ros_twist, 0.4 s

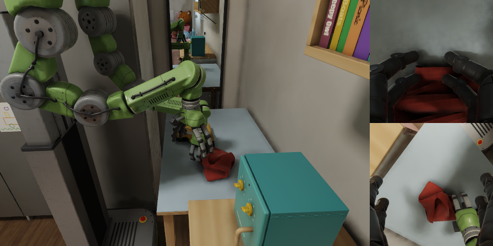R 440 -151 1000, 1 0 -100, -69 73 0, 126, tips 18 -74 147, 18 74 147, -18 74 147, -18 -74 147. L 492 56 783, 0 1 -100, 52 85 0, 33, tips 18 25 147, 18 -24 146, -18 -24 146, -18 24 146. Base. Camera 401 -803 1444, 2 88 -48, 100 -4 -2

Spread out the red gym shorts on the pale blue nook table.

right_twist: {linear: {x: 0.000, y: 0.000, z: 0.000}, angular: {x: 0.00, y: 0.00, z: 0.00}}
right_gripper: {position: 0.126}
right_thumb: {thumb_x: 0.000, thumb_y: 0.000, thumb_z: 0.000}
right_index: {index_x: 0.000, index_y: 0.000, index_z: 0.000}
right_middle: {middle_x: 0.000, middle_y: 0.000, middle_z: 0.000}
right_ring: {ring_x: 0.000, ring_y: 0.000, ring_z: 0.000}
left_twist: {linear: {x: 0.001, y: 0.001, z: -0.021}, angular: {x: 0.00, y: 0.00, z: 0.00}}
left_gripper: {position: 0.033}
left_thumb: {thumb_x: 0.000, thumb_y: 0.000, thumb_z: 0.000}
left_index: {index_x: 0.000, index_y: 0.000, index_z: 0.000}
left_middle: {middle_x: 0.000, middle_y: 0.000, middle_z: 0.000}
left_ring: {ring_x: 0.000, ring_y: 0.000, ring_z: 0.000}
cmd_vel: {linear: {x: 0.000, y: 0.000}, angular: {z: 0.000}}
